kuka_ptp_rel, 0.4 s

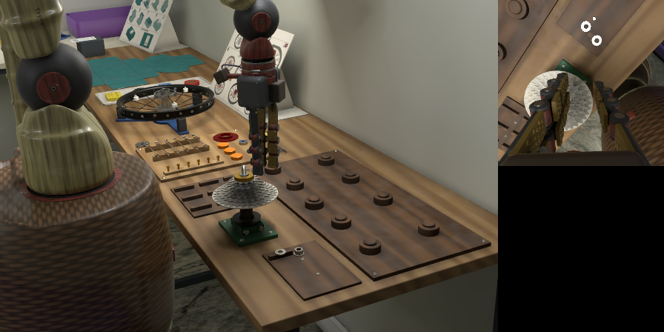R joints 6 -8 36 120 1 32 38, 394 -32 992, -1 1 -100, -70 -71 0, 31. Torso joints 269. Camera -1 -1190 1487, 28 88 -38, 94 -32 -6

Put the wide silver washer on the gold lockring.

PTP_REL {A1 4.98, A2 3.62, A3 2.05, A4 -2.21, A5 -0.23, A6 -3.52, A7 -20.61}
